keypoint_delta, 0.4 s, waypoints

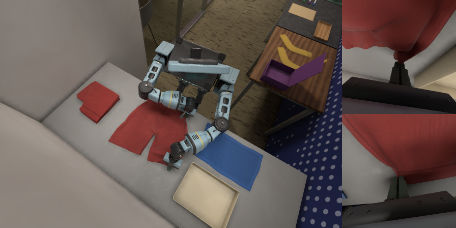R 165 1112 508, 1 100 1, -90 0 44, 3. L 28 1075 107, -20 89 -40, 89 0 -46, 2. Base. Camera 1907, 3 90 43, 100 -4 0

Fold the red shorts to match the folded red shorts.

R499503500505500499497500503 L499501493502496491494496495 B500500500
